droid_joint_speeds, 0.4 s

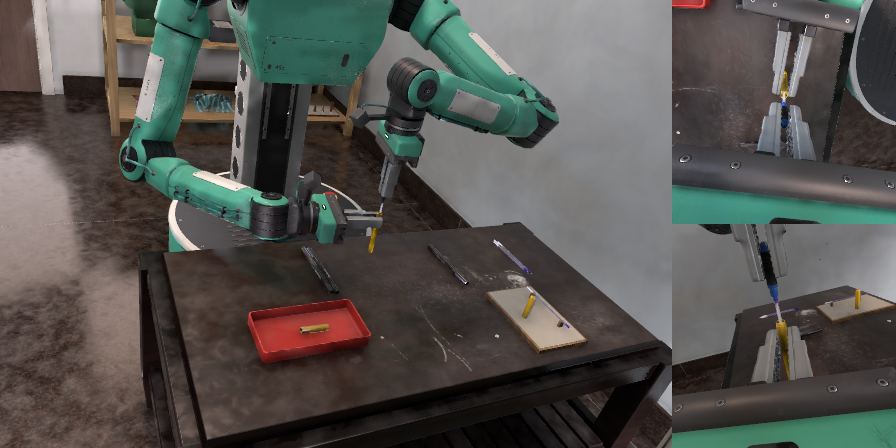R joints 4 16 -28 103 99 -51 102, 472 38 112, 16 99 0, 99 -16 -1, 9. L joints 63 25 -71 114 -110 105 163, 474 47 183, 0 -1 -100, -99 16 0, 7. Torso joints 333. Base. Camera 1274 -465 641, -76 40 -51, 37 91 17

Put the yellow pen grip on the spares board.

[0.00, 0.00, 0.00, 0.00, 0.00, 0.00, 0.00, 1.00, 0.32, 0.28, -0.14, -0.08, 0.28, -0.19, -0.80, 1.00, 0.000, 0.000, 0.000, 0.000]
